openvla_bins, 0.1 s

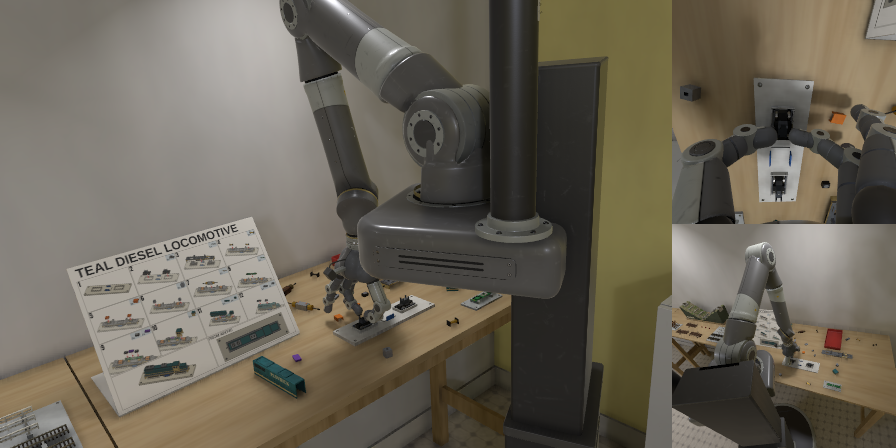R 63 212 1220, 6 94 33, -62 -22 75, 14, tips 0 -21 158, 30 95 175, 0 16 160, -30 95 175. Base. Camera 596, -9 -95 -29

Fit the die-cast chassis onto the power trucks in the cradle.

130 122 131 129 128 129 25 128 128 128 128 130 126 128 128 128 128 132 125 128 128 128
